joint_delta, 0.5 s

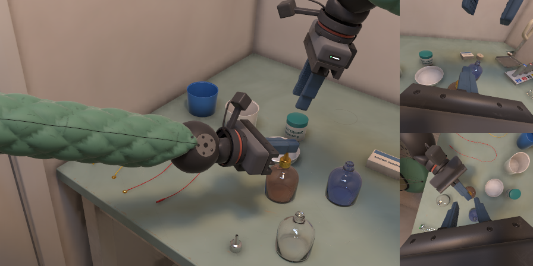R joints -10 109 -2 101 120 -68 117, 649 -661 239, 9 24 -97, 94 -35 -1, 36. L joints 87 -21 -112 67 136 7 141, 650 -657 129, 11 -96 -26, -99 -12 0, 0. Torso joints 650. Camera 37 -273 660, 77 -25 -59, -30 -95 3

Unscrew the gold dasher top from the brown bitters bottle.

R500500499500500500500500 L501500499501501502500565
